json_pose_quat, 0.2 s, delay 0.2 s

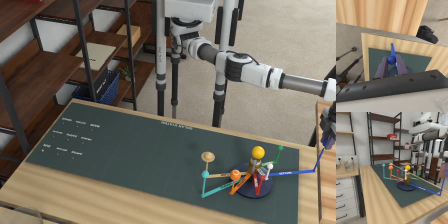R 576 602 194, 0 -1 -100, 93 38 -1, 23. Base. Camera 1542 305 1086, -72 -21 -66, -29 96 0
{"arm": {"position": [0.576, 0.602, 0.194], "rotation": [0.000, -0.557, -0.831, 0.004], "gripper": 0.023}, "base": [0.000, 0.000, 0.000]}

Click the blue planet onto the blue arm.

{"arm": {"position": [0.576, 0.601, 0.180], "gripper": 0.000}}
